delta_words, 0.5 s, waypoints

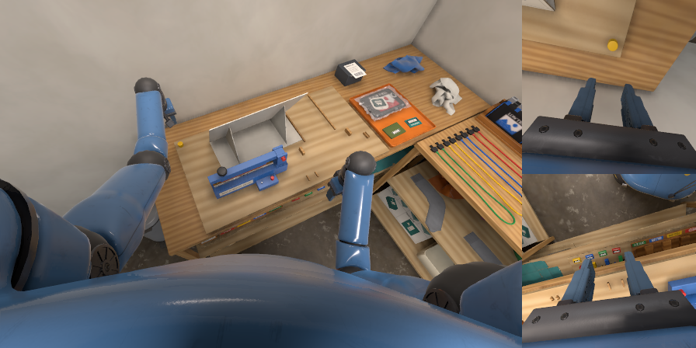R 279 756 310, 0 100 0, -94 0 -33, 45. L -392 722 627, -11 97 24, -90 0 -43, 40. Base. Camera 1707, 0 89 46, 100 0 0

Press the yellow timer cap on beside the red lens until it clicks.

R down 60 near 1 close 1 L down 61 B500500500
